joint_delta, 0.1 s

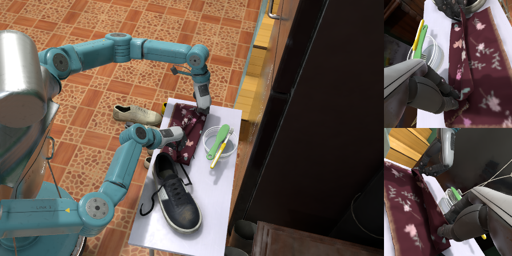R joints 89 -19 -94 71 -162 58 -112, 547 270 658, 23 18 -96, 74 60 29, 0, tips 15 40 125, 22 49 125, 6 49 126. L joints 58 61 -26 80 80 -80 -55, 587 460 649, -5 25 -97, -54 81 23, 0, tips 14 -38 125, 22 -48 125, 4 -48 126. Torso joints 61. Camera 698 -523 1807, -8 61 -79, 97 22 6

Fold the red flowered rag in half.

R495499496503502505502500t503526489i497482491m499490495 L497509484536465495532501t504472488i497517492m501509495
